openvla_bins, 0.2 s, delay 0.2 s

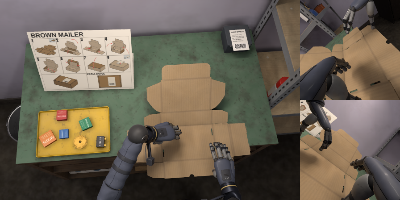R 260 239 1192, -7 -23 97, -11 -97 -24, 96, tips 15 -12 123, 21 106 124, 4 106 126, -13 107 122, -28 104 102. L 67 167 1229, 3 29 96, -97 25 -5, 81, tips 15 1 125, 21 -94 125, 4 -94 125, -12 -95 122, -27 -93 108. Base. Camera 1266, 0 -36 -93

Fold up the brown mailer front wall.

129 148 129 156 125 129 255 128 128 128 128 128 128 128 128 128 128 128 128 128 128 128 155 130 143 130 127 132 214 128 128 128 128 128 128 128 128 128 128 128 128 128 128 128 128 128 128
